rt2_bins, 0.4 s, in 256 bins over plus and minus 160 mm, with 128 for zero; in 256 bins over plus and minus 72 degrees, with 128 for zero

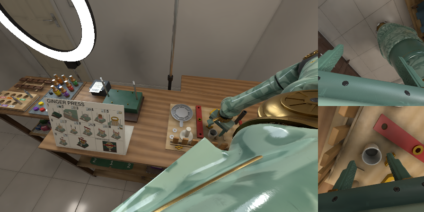R 186 -523 911, 0 0 -100, 100 0 0, 64. L 154 336 940, 0 -1 -100, 0 -100 1, 110. Base. Head -37 50. Camera 80 -46 1568, 51 -38 -77, -60 -80 0

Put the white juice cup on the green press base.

0 129 127 121 128 128 128 106 128 128 128 128 128 128 0 128 128 128 128 128
